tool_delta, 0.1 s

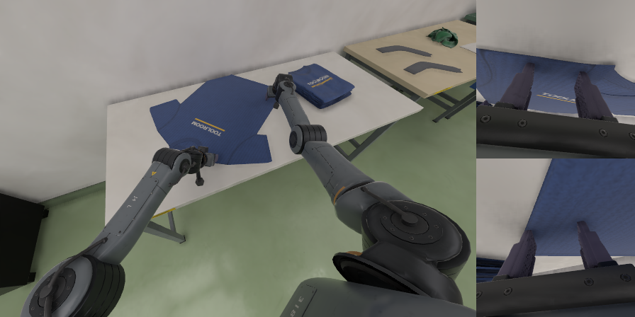R 204 599 818, -4 81 58, -100 0 -6, 57. L -131 599 396, 12 79 61, -98 -1 20, 56. Base. Head -46 57. Camera 1419, 0 84 54, 100 0 0

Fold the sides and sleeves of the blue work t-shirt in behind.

R503500503500500500498 L504500502500500500500 B500500500
